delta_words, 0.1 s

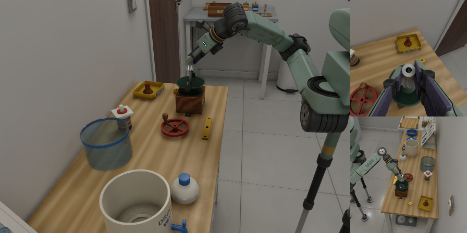R 47 398 1018, -56 71 43, 60 -1 80, 22. Base. Camera 623, -3 55 84, 100 5 0

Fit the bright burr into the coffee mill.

R down 26 near 1 close 9 B500500500
